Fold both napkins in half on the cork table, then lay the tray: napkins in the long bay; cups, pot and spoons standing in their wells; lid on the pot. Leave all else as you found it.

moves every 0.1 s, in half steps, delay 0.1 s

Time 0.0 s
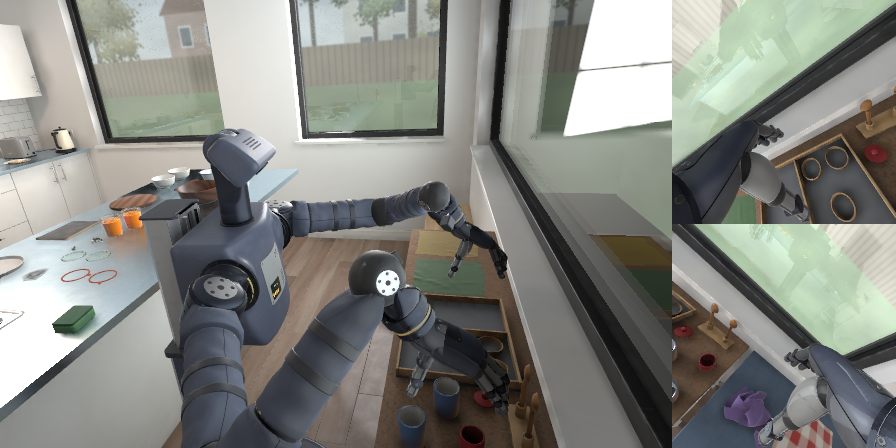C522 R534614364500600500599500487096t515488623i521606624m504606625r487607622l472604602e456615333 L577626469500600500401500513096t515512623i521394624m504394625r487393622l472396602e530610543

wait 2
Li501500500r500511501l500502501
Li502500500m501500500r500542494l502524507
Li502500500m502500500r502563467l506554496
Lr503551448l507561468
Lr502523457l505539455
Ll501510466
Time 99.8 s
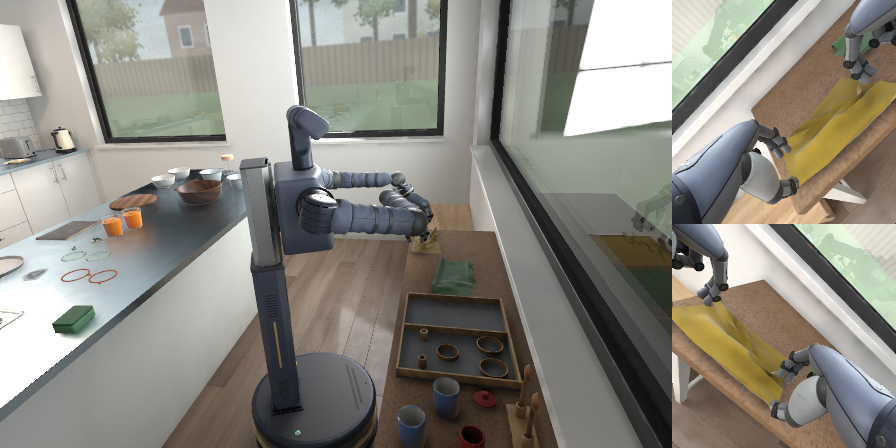C522 R572679637504600500599496490032t515523624i524571625m507570625r490540566l479539559e556627559 L586678683504600499410504544033t515478624i524430626m506429625r490460566l479461559e487632719

R500500500r500500501 Lt500502500i500498500m500499500r500500501l500500501
Rt500499500
R500504500 L500504498
R500524498 L498524500
R502544498 L496544501
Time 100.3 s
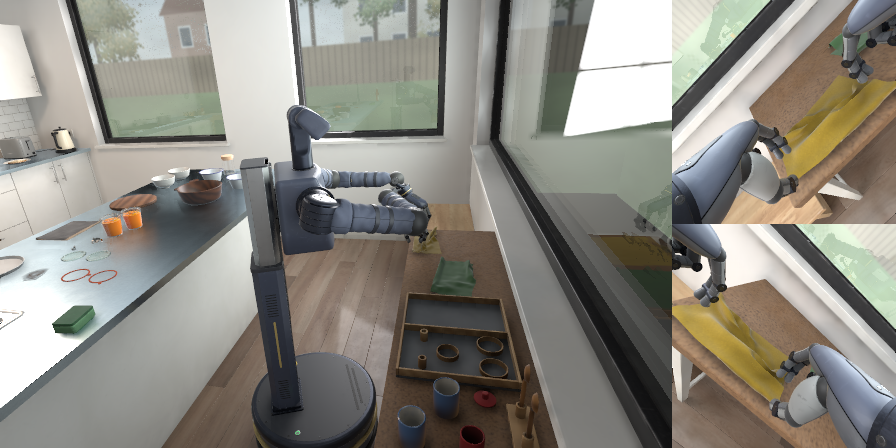C522 R571679637503600500599497490032t515524624i524570625m507571625r490540566l479539559e556627559 L585679684503600499410503544031t515476624i524430625m506430625r490460566l479461560e487631719

R502546500 L498544500
R502534500e490528502 L500534500
R500522500e490528500 L500522500
R500514498e492522499 L498514498
R500510498 L500508500
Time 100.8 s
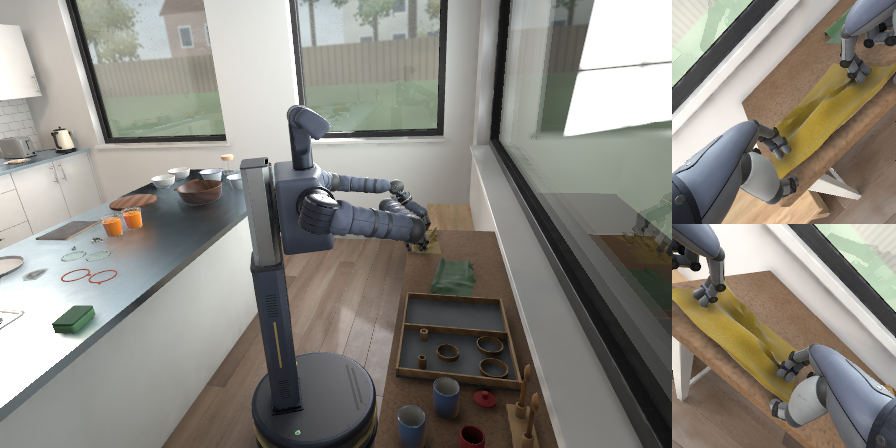C522 R572688637503600500599497490032t515523624i524570625m507571625r490540566l479539559e553634559 L584688684502600499410502544032t515477624i524430625m506430625r490460567l479461560e486634718

Rt500502500i500498500m500497500 Lt500498500i500503500m500502500
Rt500507499i500496499m500497499r500500499 L500508500498500498500t501493499m500503499r500500499l500500499
R500510500498500498500t501517496i499492498m499492498r500500497l500500498 Lt502483496i499508498m500508497r500500497l501500497
R502510500497500496500t503526492i498488497m499489496l501500497 L500508502497500496500t503473492i499512497m500512496
R506508497499502494500t503527491i498489497m499489496r500500497l501501497 Lt503472491i499511497m500511496r500500497l501499497
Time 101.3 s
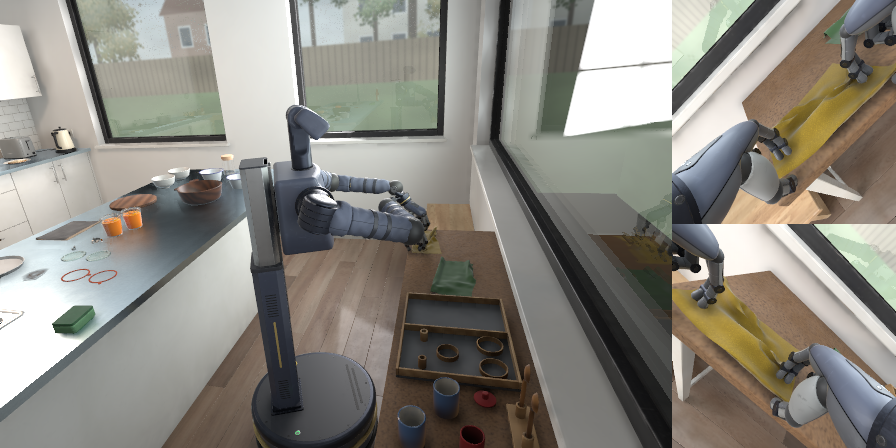C522 R571689637503600500599497490025t514527624i524566624m506567624r490540565l479539559e553635559 L584688684503600499410504544025t515474624i523434625m506434624r490460565l479461559e486634718

Rt503522491i499489497m500489497r500500497l501501497 L502504502500500498500t502482493i499510497m500509497r500500497l501500497
R498504498499500496500i499491498m500492498r500500497 L498502500500500498500t501487495i499510497m500508498r500500497
Rt501511496r500500497l500500498 Lt501491497i499508498r500500497l500500498
Rt500508497i499492498m500496499r500500497l500500498 Lt500494498m500503500r500500497l500500498
Rt500502500i500494499m500498500l500500498 Lt499499500i499505499m500501501l500500498
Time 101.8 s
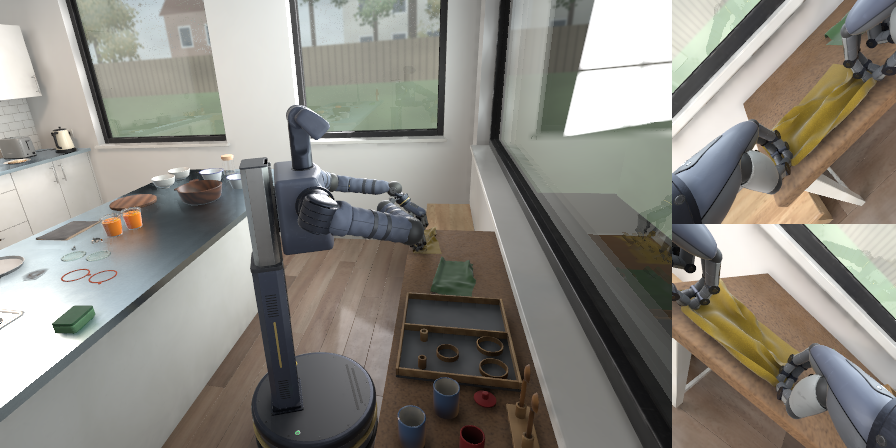C522 R572689637508600500599492490000t517547618i522559623m506556621r490540561l479540554e553635559 L584689684506600497410506544000t517452618i523442623m506445621r490460561l479461555e485635719

Rt499498502i500496500m500500501r500501497l500501498 Lt499503502i500503500m500500502r500499497l500499498
Rt499496502i500497500m500501501 Lt499505503i500501501m500498502l500499498
Rt498495503i500498500m500502502l500501499 Lt498506503
R500506500t499494502i500499500r500502500 Lt498506503m500497502r499498500l500499500
Rt499495502m500502501r500501501l500500501 L500504502500500500500t498506502i500499501r499499501l500500501
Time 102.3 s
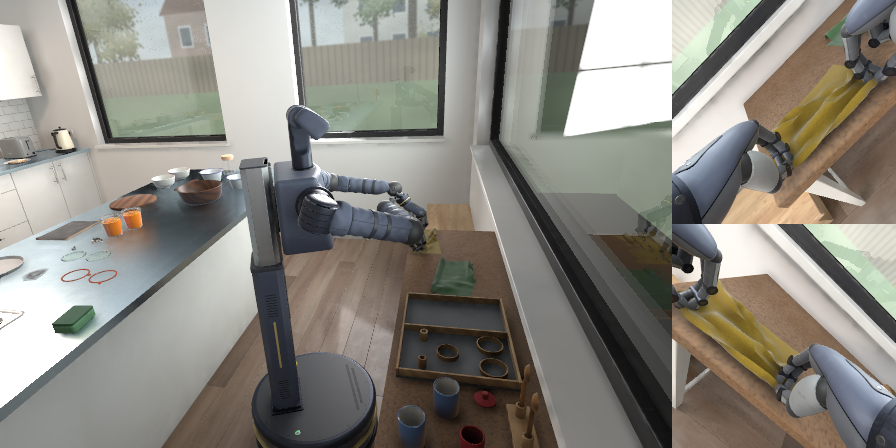C522 R572689637508600500599492489000t516543621i523558624m506556623r490541557l478541552e553635559 L584689684506600497410507544000t517456621i523444624m506445623r490459557l479459552e485635719

Rt499496502i500500501m500502501r500500502l501499502 Lr500500502l500500502
Rt499496502r500499503l501499503 Lt499504501r500501503l501501503
Rt499495501i501501500r500499503l501499503 Lr500501503l501501503
Rt499495501i501500500r500500503l500500503 Lt499503501m500498501r500500503l500501503
R498506500498500500500t499500500i500498500m500499500l500500502 Li501498500r500500503
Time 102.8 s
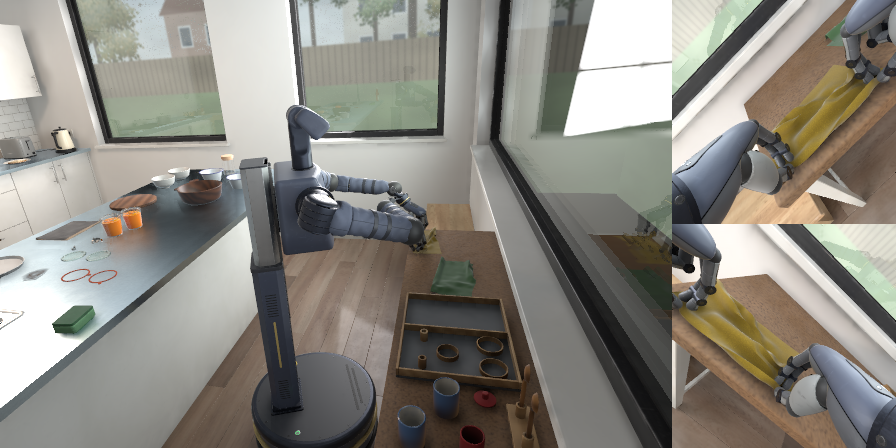C522 R572689637508600500599492489001t516541623i523557625m506558624r490541560l479540554e553635559 L584689684506600497410507544001t516460623i523444625m506444624r490459560l479460555e484635719

R498502500499500496500t500504499i499496499m500497499r500500499l500500499e496510503 Lm500498501l500500502
R496500501499500492500t500506499i499496499m500496499r500500497e492516501 Lt499510502i501493501m500494501r500501503l501501503e502496502
R498498500498500490500t501506498l500501498e492516503 L500506500t499512502i500492501m500494501r500501503
R500496502i500497499r500500497l500501498e494508503 Lt499514502i500493501m500494501r500500502l500500502
Rt500505498m500498499l500501498 Lt499513502i500495500r500500501
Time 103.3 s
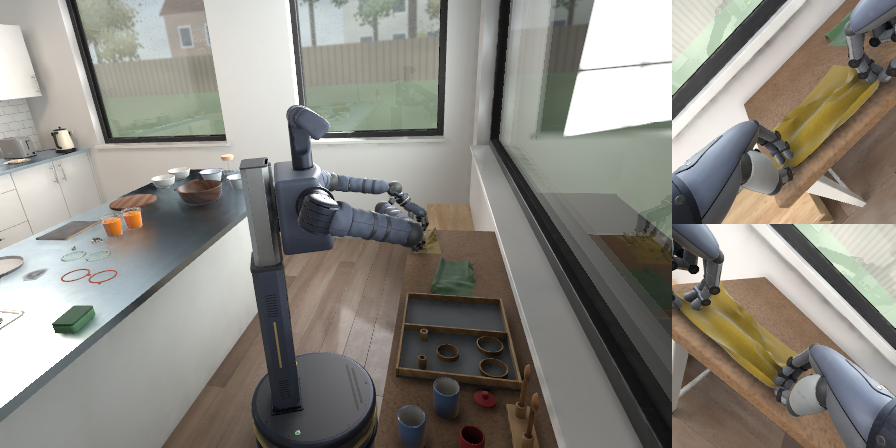C522 R572688637513599499599487489000t516542622i523555625m506555624r490541559l479540554e552637560 L584689684507600497410507544009t516463623i524438625m506439625r490460565l479461559e485634719

Rr499501498l500501498 Lt499513502i500499500
Rl500501498 Lt499512502i500502500m501500500
Rr500501499 L500500500500500500500t499512502
Rr500501499 Lt499512502
Lt499510502
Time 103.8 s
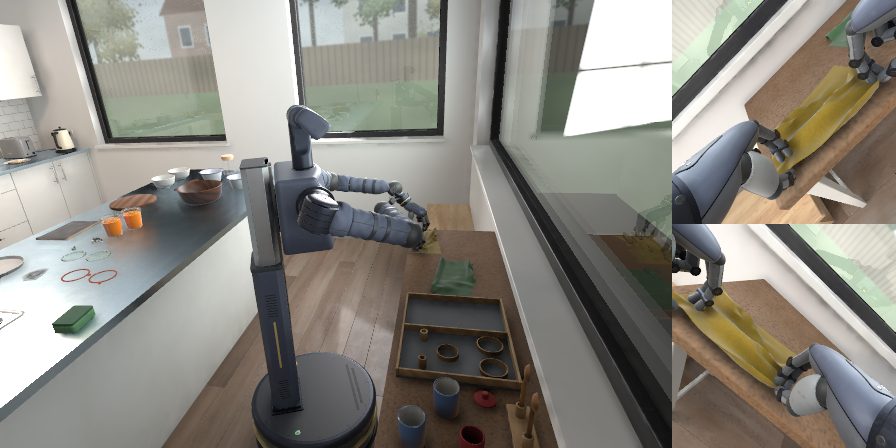C522 R572688637513599499599486489000t516543622i523555624m506555623r490542557l478542551e551638560 L585688683507600497410507544019t515470624i524436626m507436625r490460566l478461560e485634719

Lt499507502m499500500
Lt499505501
hold
R500498500 Lt499503501
R500494500 Lt499503501
R500490498 Lt499502501
R502490498 Lt499502500
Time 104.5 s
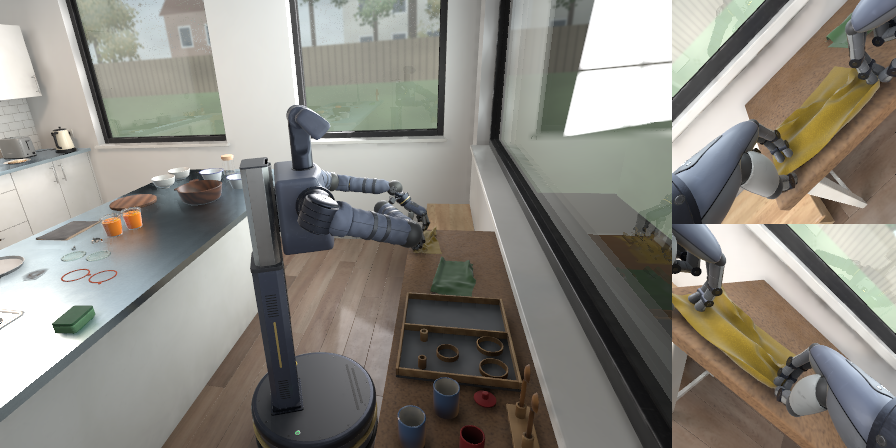C522 R572687637514599499599486490000t515543622i523555624m506555623r490543556l478542551e551637560 L585688683507600497410507543021t515473625i524436626m506436625r490460566l478461560e485634719

R502492500 Lt499501500
hold
Lt499500500
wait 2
L500494502500500502500t500503499i500497500m500497500
L500486500i500496500
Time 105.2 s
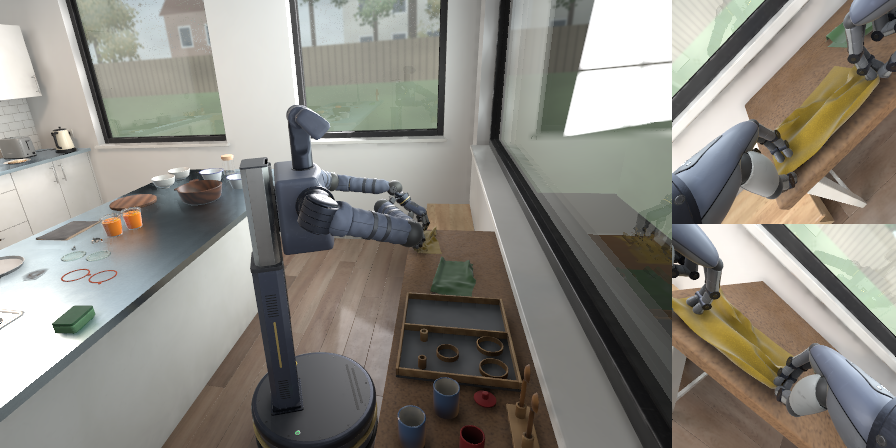C522 R572686636514599499599486490000t515543622i523555624m506555623r490543556l478542551e552637560 L585688683507600497410507543021t515472625i524436626m506436625r490460566l478461560e485634719

L506480499503500504500t500510499i500488500m500489500
L510482496503500506500m500490500
L510490496
L508498497502500502500
L506500499
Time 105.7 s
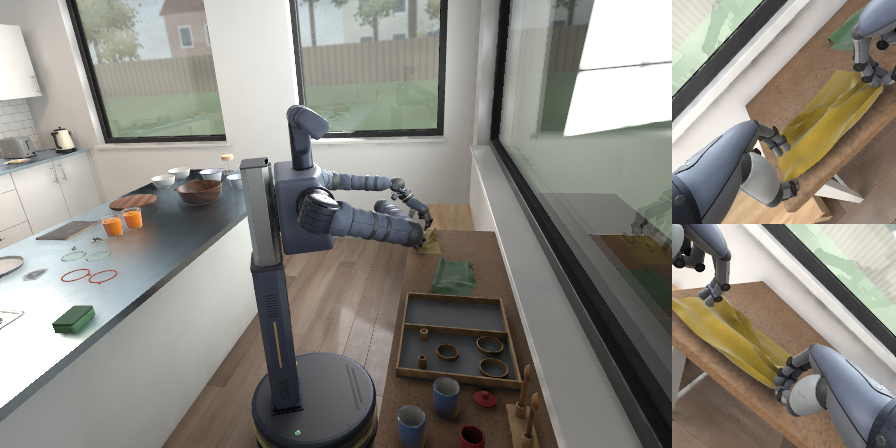C522 R572686636513599499599486490000t515543622i523555624m506555623r490543556l478542551e552637560 L586684683503600498410503544042t514482624i524425626m506425625r490460566l478461560e488633718

L502500500
hold
hold
L495512497498500502500
L489524496
L491526497
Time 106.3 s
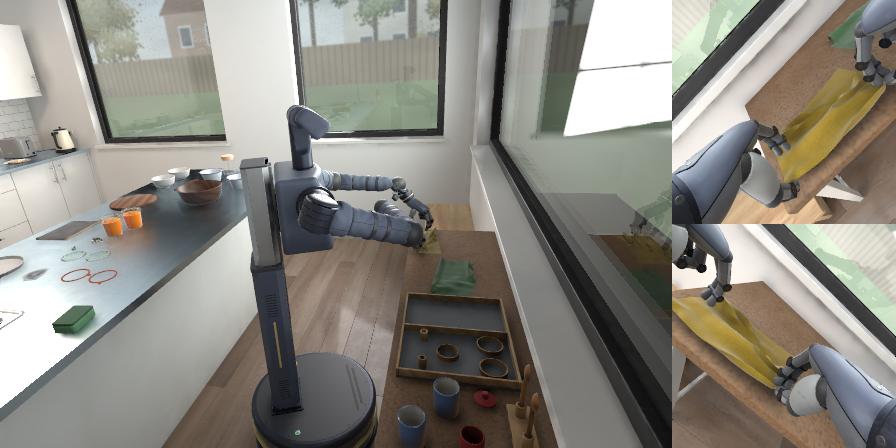C522 R572686637513599499599486490000t515543622i523555624m506555623r490543556l478542551e552637560 L586685683502600499410502544043t514483624i524424626m506424625r490460566l478461560e488634718

L496518499
hold
L500508500t501497501i500503500m500502500
Lt501493499i500504499m500503499l501500499
Lt502483497i499509498m500508498r500500497l501500497
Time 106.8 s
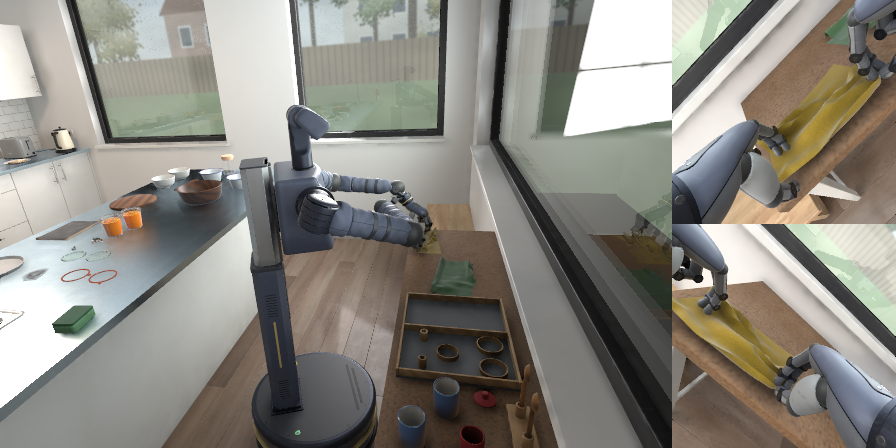C522 R572686636514599499599486490000t515543622i523555624m506555623r490543556l478542551e552637560 L585688683502600499410502543042t514483624i524425626m506425625r490460566l478461560e488635718

Lt503473493i499513497m500512496
L502508498500502498500t503471493i499512498m500511497r500500497l501500497
L502504498499502496500t502478493i499511498m500510497r500500497l501500498
Lt501485494i499511497m500510497l500500498
L496502501498500498500t501490497i499510498m500509499r500500497l500500498
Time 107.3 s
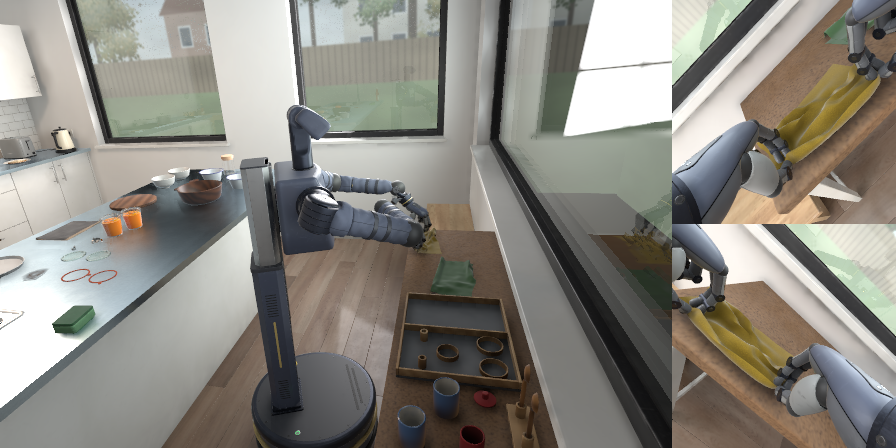C522 R572686636513599499599487489000t515543622i523555624m506555623r490543556l478542551e552637560 L586689682503600499410503544000t517454617i523439623m506439621r490460562l479461556e487635718

L498502502497500496500i499510497r500500497l500500498
Lt500492497i499511497m499505499l500499498
L498504500500500498500t499495499i499509498m500504499r500499498l500499498
Lt499501502i499507499m500501501r500499498l500499498
Lt498504503i500505500m500499502
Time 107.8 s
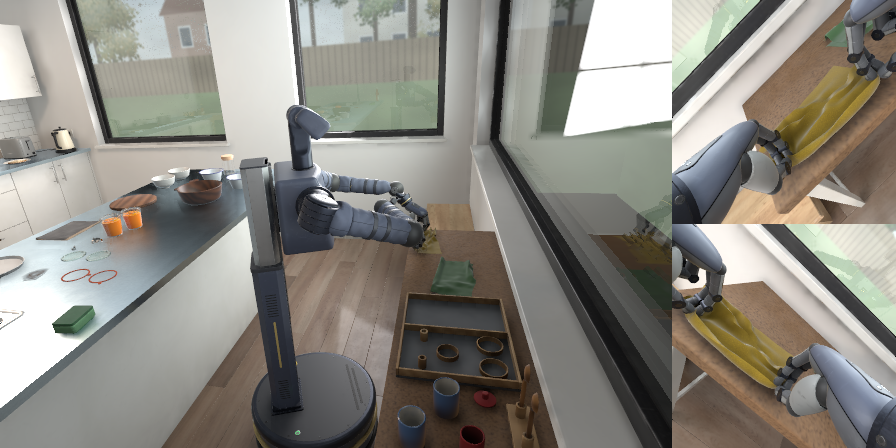C522 R572686637514599499599486490000t515543622i523555624m506555623r490543556l478542551e552637560 L585689683506600497410506544000t518452618i523441624m506445622r490460558l479460553e486635718

Lt498506503i500504499r500499499l500499499
Lt498506503i500503500m500499501r499498499
Lt499505502r499498500l500499501
Lt499505502i500501500m500499501r500499502l500500502
Lr500501503l501501503
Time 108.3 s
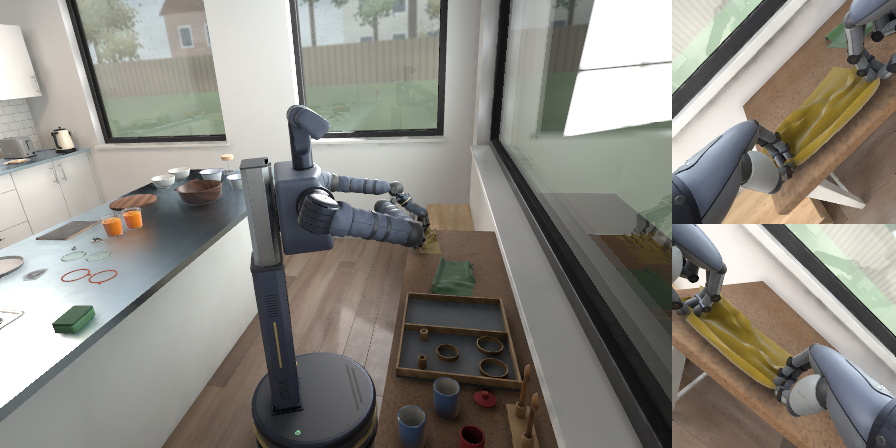C522 R572686636513599499599486490000t515543622i523555624m506555623r490543556l478542551e552637560 L585689682506600497410507544001t516459622i523443625m506444624r490458556l478459551e486635718

Lr500501504l501502503
L498506502500500500500r500501504l501501503
L498502502497500496500t500498500i500503500m500502500r500500502
L498500502497500494500t500494498i499504499m500503499r500499498l500499499
L498498502497500492500i499504499m500504499l500500498
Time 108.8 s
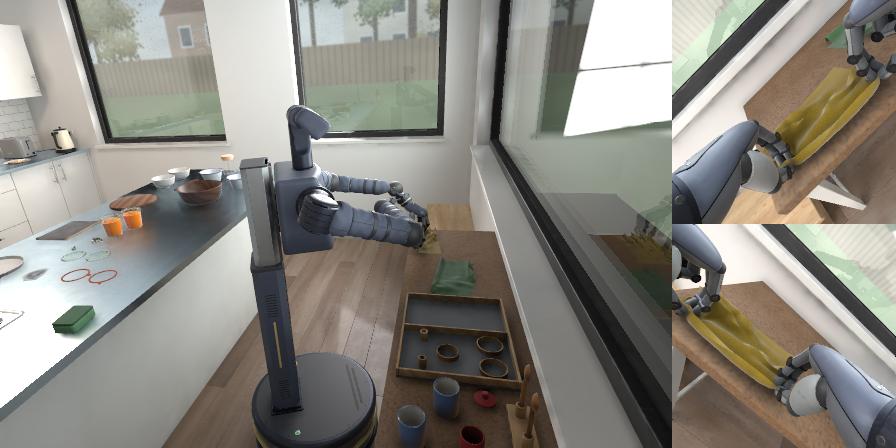C522 R572686636513599499599486490000t515543622i523555624m506555623r490543556l478542551e552637560 L585689682507600496411508544001t516459623i523444625m506444624r490459562l479460556e485635718

L498496500496500490500t500494498i499504499l500500498
L500496500r500499497l500499498
Lm500502499l500499498
L500494500t501494498r500499497l500499498
L500490500m500503499
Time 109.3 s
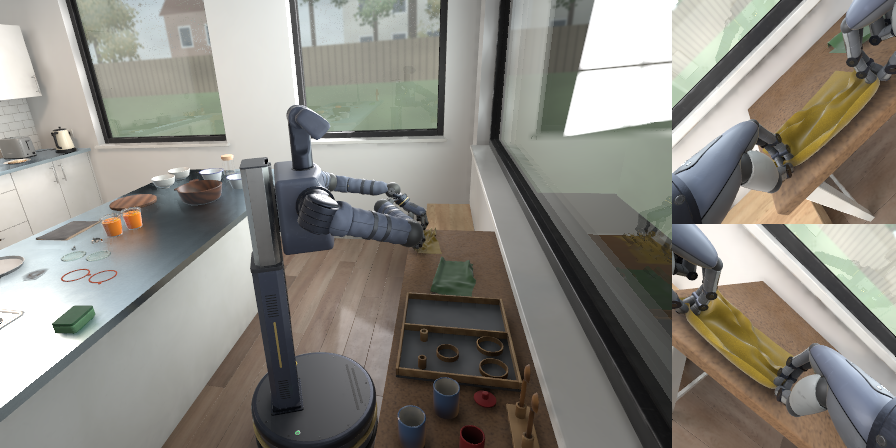C522 R572686637513599499599486490000t515543622i523555624m506555623r490543556l478542551e552637560 L585688683512599494411514544000t516458623i523445625m506446624r490457558l478459553e483634719

L500488500
L500488500i500504498
L500492500
hold
Li499504499
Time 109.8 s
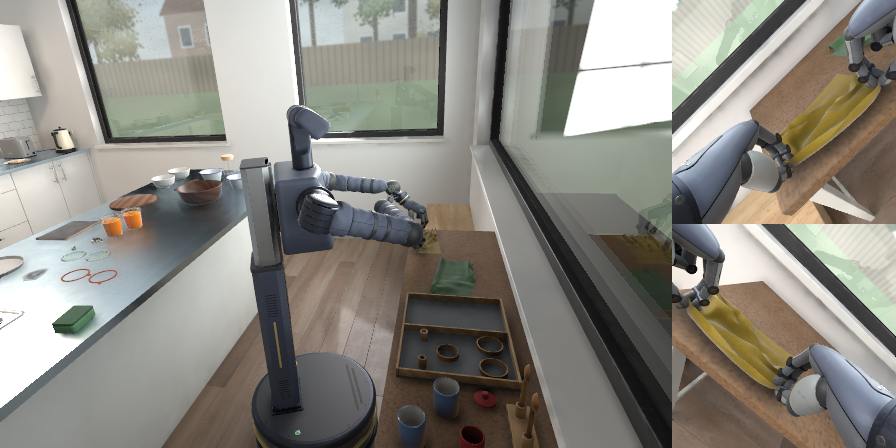C522 R572686637513599499599486490000t515543622i523555624m506555623r490543556l478542551e552637560 L585686683512599494411514544000t516458623i524446624m506446624r490457556l478458551e483634720

hold
hold
Lt500493498
R502496500 L502496498
R510476496 L511476496
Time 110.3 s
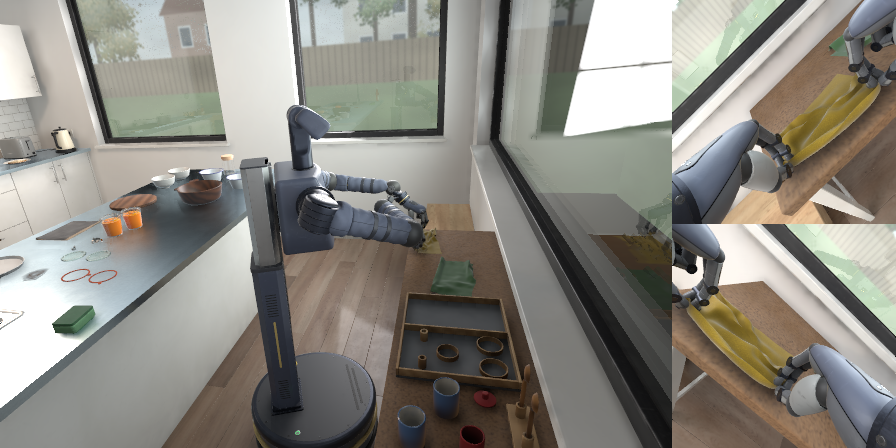C522 R572686637513599499599486490000t515543622i523555624m506555623r490543556l478542551e552637560 L585686683512599494411514544000t516458623i524446625m506447624r490457556l478458551e483634720

R521454492 L521454494
R529440491 L529440493
R531434489 L531434493
R534432488e520450488 L535434492
R538436487e522434488 L537436490
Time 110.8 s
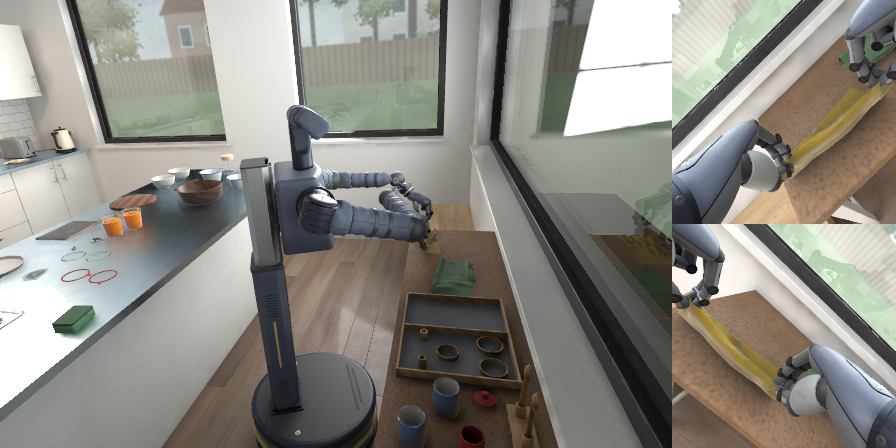C522 R577674635513599499599487490000t515543622i523555624m506555623r490543556l478542551e555631557 L591674681512599494411514544000t516458623i524446625m506446624r490457556l478458551e488632718

R544438486e520434486 L544438486
R552444483e518432485 L552444485
R562452481e514442477 L562452483
R570456480 L568458482
R573462477 L572464480
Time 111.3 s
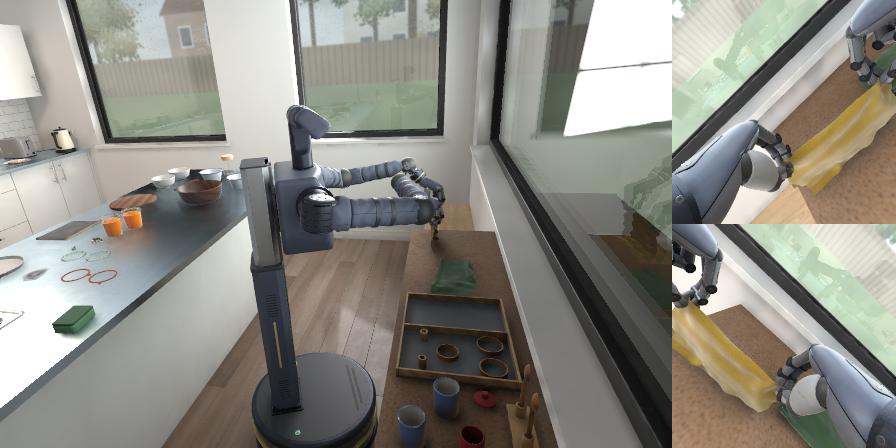C522 R591658631514599499599486490000t515543622i523555624m506555623r490543556l478542551e560614553 L604658678512599493411514544000t516458623i524446625m506446624r490457556l478458551e503629713

R573468477 L573468477
R568470480 L567470478
R556476484 L556474482
R531486491500500498500 L533484490
R510494496
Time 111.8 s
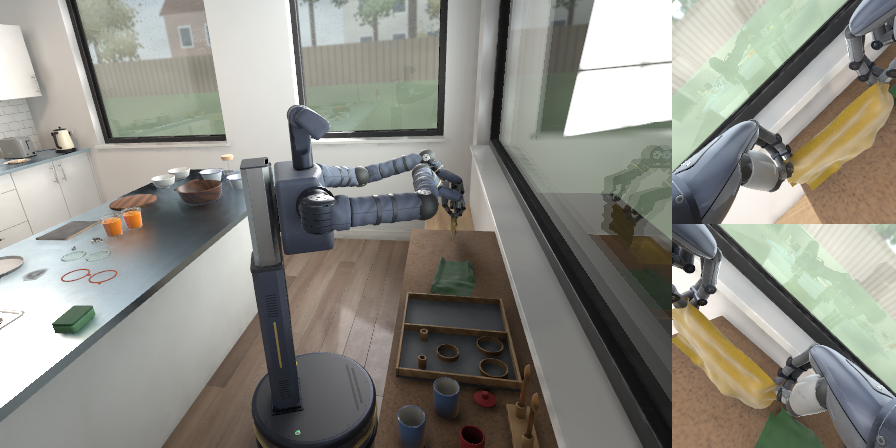C522 R609649625513599499599487490000t515543622i523555624m506555623r490543556l478542551e561609549 L623649672512599493411513544000t516458623i524446625m506446624r490457556l478458551e521625701

hold
hold
hold
hold
hold
